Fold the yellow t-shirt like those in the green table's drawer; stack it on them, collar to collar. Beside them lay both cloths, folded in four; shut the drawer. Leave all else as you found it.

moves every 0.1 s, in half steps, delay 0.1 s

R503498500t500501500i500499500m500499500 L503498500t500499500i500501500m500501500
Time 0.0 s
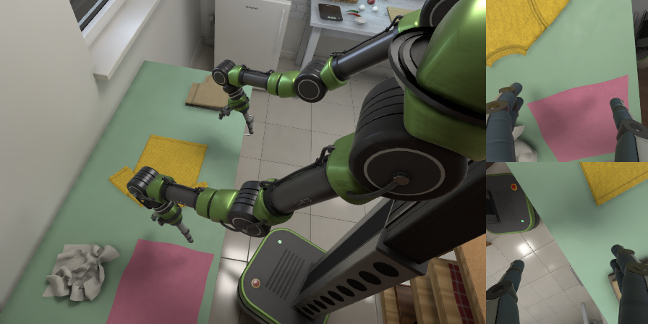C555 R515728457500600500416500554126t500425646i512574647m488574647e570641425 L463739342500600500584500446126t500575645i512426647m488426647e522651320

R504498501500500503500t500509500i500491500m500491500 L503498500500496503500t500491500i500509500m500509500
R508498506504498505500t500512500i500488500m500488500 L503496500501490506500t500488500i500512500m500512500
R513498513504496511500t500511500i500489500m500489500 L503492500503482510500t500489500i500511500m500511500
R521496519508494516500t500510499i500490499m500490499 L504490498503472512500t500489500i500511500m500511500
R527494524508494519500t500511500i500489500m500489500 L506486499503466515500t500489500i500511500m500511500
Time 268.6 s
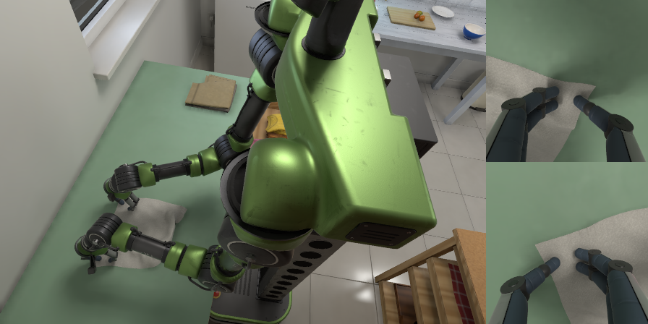C555 R411760375502600500595498469023t500481645i512520647m488520647e507699397 L404760323501600500402501483021t500518645i512480646m488480647e501701301

R462508546t500495501 L459508547t500507502
R462508546t500495501 L459508547
R461508548 L459508547t500507502
R461508548t500495501 L460508545
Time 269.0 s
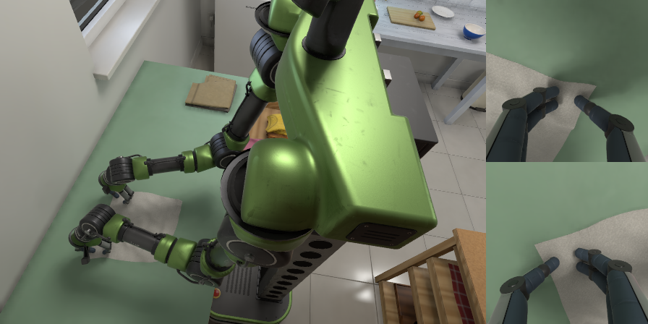C555 R404760381501600499595499469024t500479645i512520647m488521647e503698398 L397760330501600500402501483023t500520645i512480647m488480647e493699305

R463508548m500499500 L460508545t500506502
R463508548 L460508545t500506502
R463508548 L460508545
R463508545 L461508544
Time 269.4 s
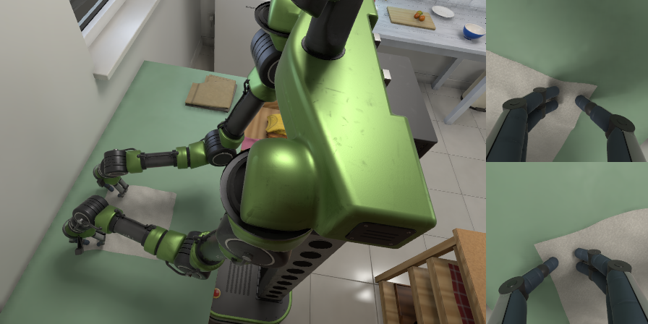C555 R398760388501600499595498469024t500479645i512520647m488520647e498696399 L390760337501600500402501483024t500521645i512480647m488480647e486696309

R466508542 L464508540
R472508536 L472508534
R480508530 L478508526t500505502
R487508520i500500499 L485508519i500500499
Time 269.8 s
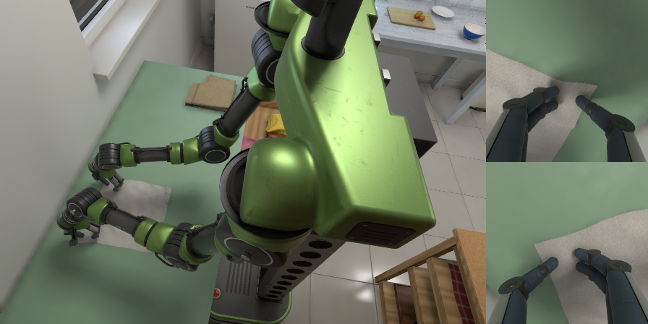C555 R392760394501600500595498469024t500478645i512520647m488520647e493694400 L385760343501600500402501483025t500522646i512480647m488480647e479693313

R493508512
Rt500497502
Ri500501500 Lt500504501
hold
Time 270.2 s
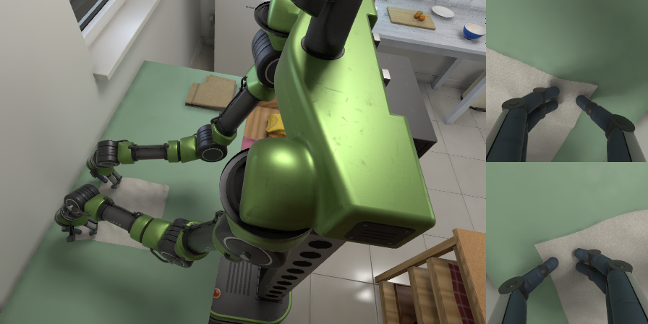C555 R391760396501600499595499469023t500479646i512520646m488520647e492694401 L383759345501600500402501483025t500522646i512480646m488480647e478692313

Ri500500501 Lt500503501
R505506504
R505496504t500495501 L503498500
R505486504t500492501i500503500m500503500 L504486501t500506501i500497500m500497500
R506474502t500492501 L507474500
R510466500t500496500 L511464499500502500500t500505500
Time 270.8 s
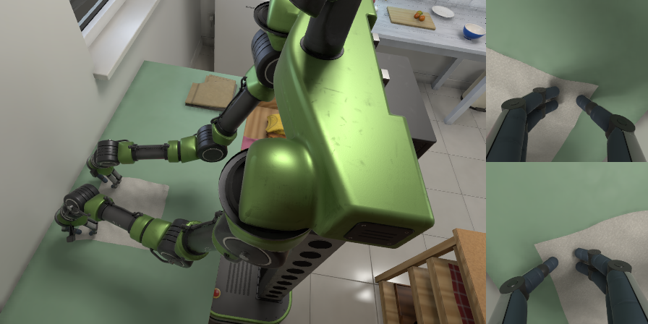C555 R391759397501600500595499469029t500475647i512521647m488521647e493695401 L383759345502600500402502483029t500525647i512479646m488479647e478693313

R520460497500498500500t500501499 L524458495500504500500t500499499
R532460497500496500500t500503499 L535460494500508500500t500497499
R544466499500492500500t500503499 L545468491500514500500
R554476501500488500500 L553478490500522500500
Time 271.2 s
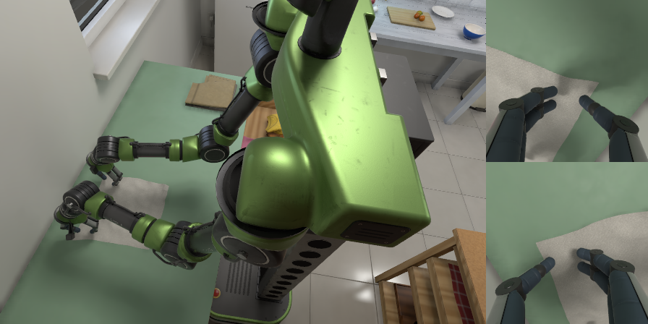C555 R394753396501600500595499470032t500474646i512523647m488523647e497696401 L386753344502600500401502485031t500526646i512477646m488477647e483695311

R562486505500486500500 L558486487500526500500
R568490507500486500500 L564490486500528500500
R571492506500486500500 L567492486500528500500
R569494505500486500500 L567494486500526500500
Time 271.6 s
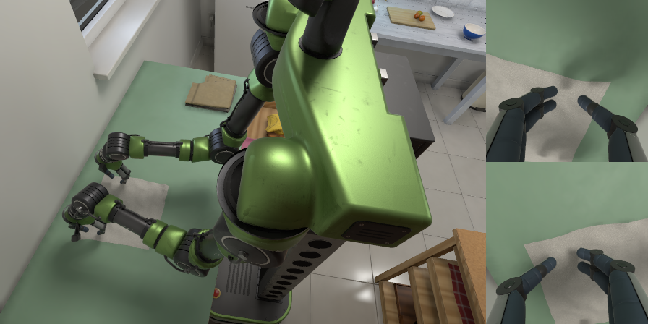C555 R403751397501600500597499477031t500475646i512523647m488523647e507700402 L395750342501600500400501499031t500525646i512477646m488477647e493699307

R563498503500488500500 L560498488500522500500
R553504500500490497500 L551504489500518500500
R540510498 L540510493
R527514498 L529514495
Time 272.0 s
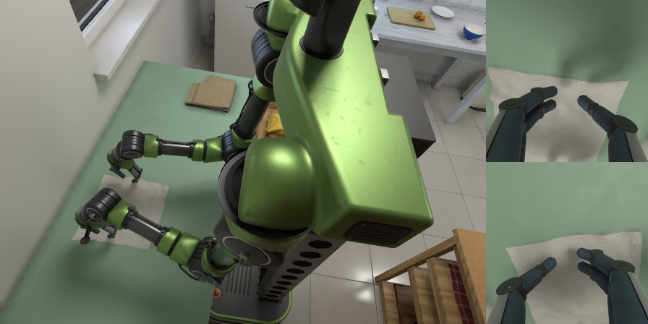C555 R413750398502600500599499483031t500475645i512523647m488523647e516702403 L405750340501600500401501511031t500525646i512477646m488477647e501701303

R517512498 L517512498
hold
hold
L503500500
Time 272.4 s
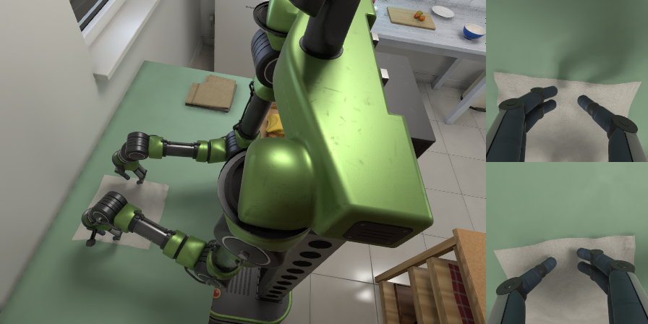C555 R416752397502600500599498484031t500475645i512523647m488523647e518702404 L407752340501600500401501513031t500525646i512477646m488477647e503702303

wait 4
R501498498
L501498498
hold
hold
hold
R503506500 L503506500
R502514501 L502514501
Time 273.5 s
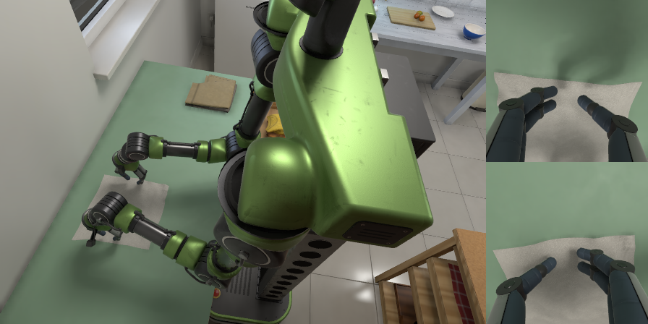C555 R416752397502600500599498484031t500475646i512523647m488523647e518702404 L407752340501600500401501512031t500525646i512477646m488477647e503702303

R502524501 L502524501
R503530502 L503530502
R503534502 L503534502
R503532502 L503532502
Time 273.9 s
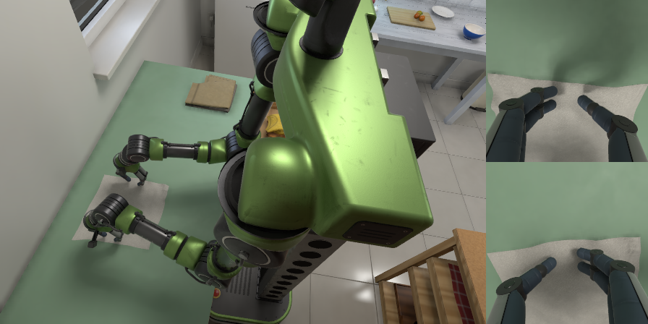C555 R416757397502600500599498484031t500475645i512523647m488523647e518702404 L407757340501600500401501512031t500525646i512477646m488477647e503702303

R503526502 L503526502
R503518502 L502518501
L502510501
R504508501
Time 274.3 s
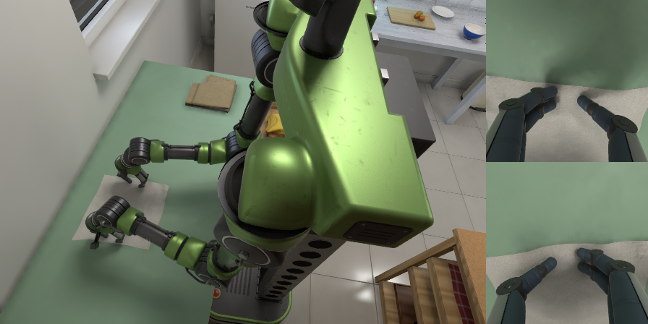C555 R416760398502600500599498484030t500476645i512523647m488523647e518702404 L407760341501600500401501512030t500524645i512477646m488477647e503702303

R504508501500500500500
hold
Rt500502501i500498500m500498500 Li500499500
Rt500505499i500495499m500495499 Lt500495499i500504499m500505499
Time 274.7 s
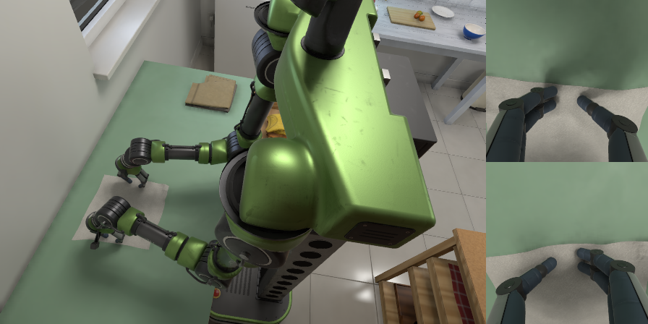C555 R416760398501600500599499484030t500476645i512523647m488523647e518702404 L407760341501600500401501512030t500524645i512477646m488477647e503702303

Rt500511496i500491497m500490497 Lt500489497i500509498m500510498
Rt500515494i500487496m500487496 Lt500484494i500512496m500513496
Rt500512496 Lt500487495i500511497m500511497
Rt500508497i500493498m500493498 Lt500491497i500508498m500508498
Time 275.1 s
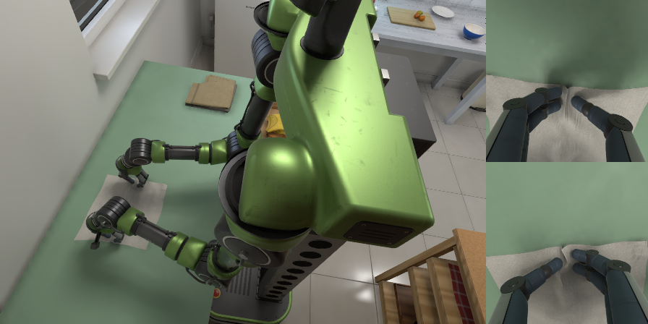C555 R416761398502600500599498484005t500489640i512511643m488511643e519702404 L407761341501600500401501512005t500510640i512488643m488488643e503702303

Rt500503500i500497500m500496500 Lt500497500i500503500m500504500
Rt500503500i500497500m500496500 Lt500497500i500503500m500504500
Rt500502501i500498501m500498501 Lt500499501i500502501m500502500
Rt500504499i500496499m500496499 Lt500496499i500505499m500504499
R500500500t500505499i500495499m500495499 Lm500504499
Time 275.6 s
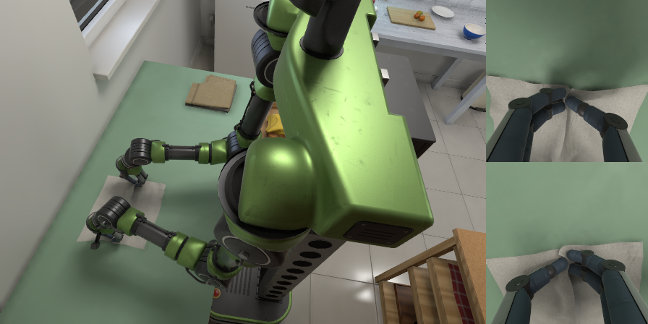C555 R416760398502600500599498484000t500492641i512508643m488508644e519702404 L408761341501600500401501512000t500507641i512491644m488492643e503702303

Rt500506498i500494499 Lt500494498i500505499m500505499
Rm500495499 Lt500494498i500505499
Rt500507497i500494498m500494498 Lm500506498
Ri500494498m500494498 Lt500493498i500506498
Rt500507497i500494498 Lm500507498
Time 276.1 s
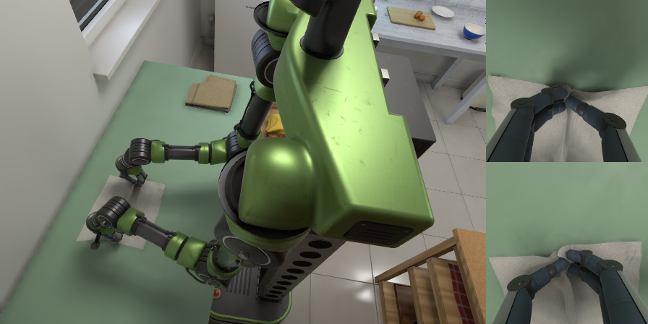C555 R416760398502600500599498484000t500493641i512507644m488506644e518702404 L408760341501600500401501512000t500507641i512492644m488492644e503702303

Lt500493497
Ri500494498 Lt500492497i500507498
hold
Rm500494498 Lm500508497
Li500508497
Lt500491496
hold
Ri500494498
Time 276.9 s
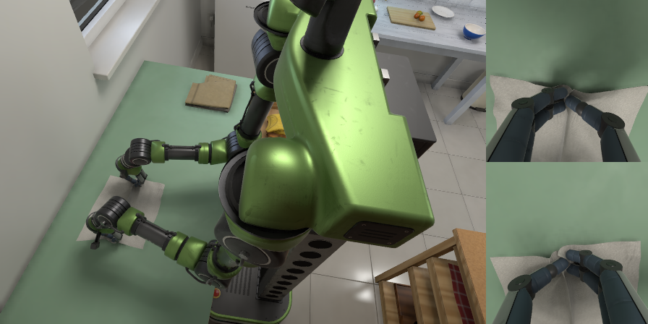C555 R416760398502600500599498484000t500493642i512507644m488505644e518702404 L407760341501600500401501512000t500506642i512492645m488492645e503702303

Rt500508497
R500500500
R500490500 L501490498
R500476500500502503500i500493498 L501476498500498500500
R502454501500504503500 L501454498500496503500
R503436502500506503500 L501436498500494503500
R506424502500506503500i500493497m500493497 L506426499
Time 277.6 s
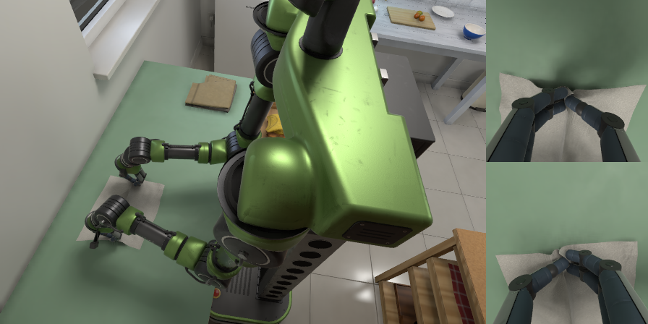C555 R416756398501600500598499483000t500494642i512506644m488506644e519702404 L407756341501600500401501511000t500506642i512493645m488492645e503702303

R508420499 L510422497
R511420499 L512422497500498500500
R512420497t500508496 L512420497
R517422498 L515422497
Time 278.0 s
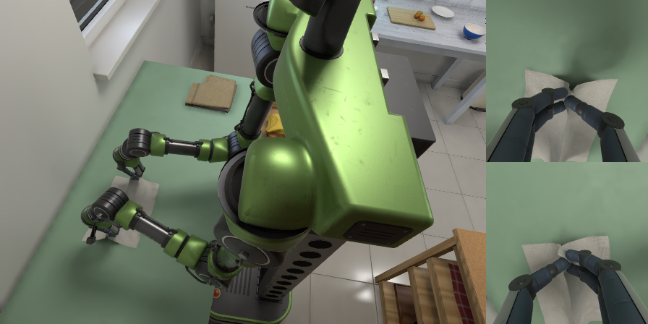C555 R417744398500600500598500480000t500493642i512506644m488506644e519702404 L408744340500600500400500509000t500506642i512493645m488492645e503702303

R520424497 L518424496
R528432496501500496500 L529430495500500497500
R538438494500500493500 L539438495499500494500
R549444492499500489500 L552444492500500490500
